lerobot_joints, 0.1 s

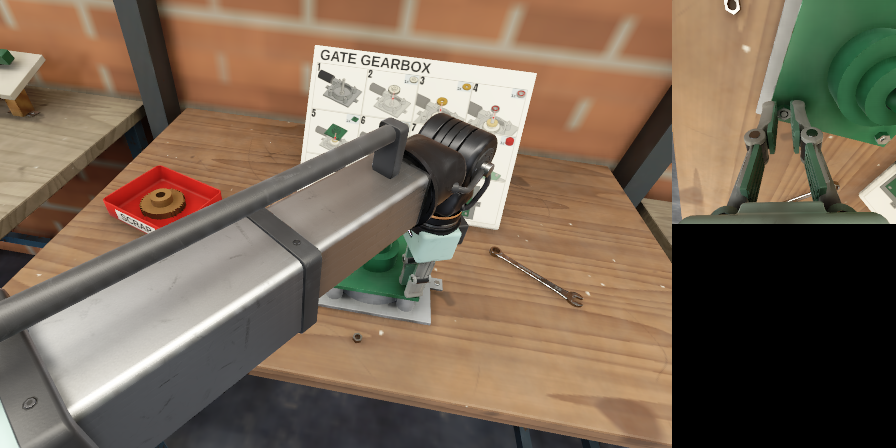R joints 4 88 123 123 0 -89 -145, 754 -48 66, 0 0 -100, 63 78 0, 12. Torso joints 682. Base. Camera 384 -172 512, 59 44 -68, 64 -76 6
{"j1.pos": 3.9, "j2.pos": 88.5, "j3.pos": 123.1, "j4.pos": 123.1, "j5.pos": 0.1, "j6.pos": -88.5, "j7.pos": -145.2, "grip.pos": 13, "t1.pos": 682.1, "forward.pos": 0.0, "left.pos": 0.0, "turn_left.pos": 0.0}

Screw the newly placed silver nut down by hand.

{"j1.pos": 3.9, "j2.pos": 88.5, "j3.pos": 123.1, "j4.pos": 123.1, "j5.pos": 0.1, "j6.pos": -88.5, "j7.pos": -133.7, "grip.pos": 0, "t1.pos": 682.2, "forward.pos": 0.0, "left.pos": 0.0, "turn_left.pos": 0.0}
